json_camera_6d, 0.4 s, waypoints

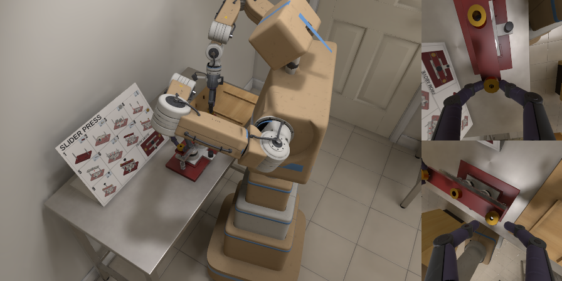R 5 -141 1469, -4 87 50, 12 -49 86, 45, tips 0 -31 146, 0 31 146. L -115 22 1358, -1 65 76, 77 50 -41, 23, tips 0 20 146, 0 -20 146. Base. Camera 1200, 0 -65 -76
{"right": {"position": [0.005, -0.141, 1.469], "rotation": [-0.991, -0.100, 0.085, 0.124, -0.491, 0.862], "gripper": 0.045, "thumb": [0.000, -0.031, 0.146], "index": [0.000, 0.031, 0.146]}, "left": {"position": [-0.115, 0.022, 1.358], "rotation": [0.644, -0.575, 0.505, 0.765, 0.496, -0.410], "gripper": 0.023, "thumb": [0.000, 0.020, 0.146], "index": [0.000, -0.020, 0.146]}, "base": [0.000, 0.000, 0.000]}

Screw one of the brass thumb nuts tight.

{"right": {"position": [0.002, -0.139, 1.465], "rotation": [-0.819, 0.369, -0.440, -0.574, -0.526, 0.628], "gripper": 0.045, "thumb": [0.000, -0.032, 0.146], "index": [0.000, 0.030, 0.146]}, "left": {"position": [-0.115, 0.022, 1.358], "rotation": [0.643, -0.576, 0.504, 0.766, 0.497, -0.409], "gripper": 0.008, "thumb": [0.000, 0.005, 0.140], "index": [0.000, 0.003, 0.136]}, "base": [0.000, 0.000, 0.000]}
